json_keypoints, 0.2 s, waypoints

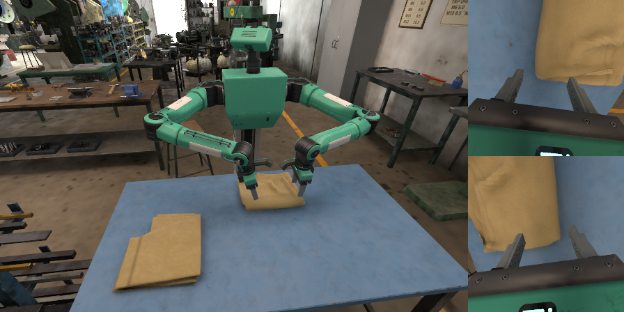R 564 -78 912, -11 26 -96, 99 0 -11, 70. L 571 110 914, -10 -1 -99, -99 0 10, 71. Base. Camera 1305 -236 1564, -84 8 -54, 11 99 -1
{"right": {"points": [577.0, -109.1, 1027.6, 519.4, -78.2, 917.3, 609.3, -77.8, 907.5]}, "left": {"points": [583.8, 111.9, 1033.7, 525.9, 110.3, 919.1, 616.9, 110.5, 909.7]}, "base": [0.0, 0.0, 0.000]}

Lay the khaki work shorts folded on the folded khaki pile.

{"right": {"points": [575.3, -114.6, 1011.3, 518.0, -76.3, 903.2, 608.0, -76.0, 893.4]}, "left": {"points": [584.2, 101.1, 1017.5, 525.7, 108.6, 903.5, 616.6, 108.7, 893.5]}, "base": [0.1, 0.1, 0.000]}
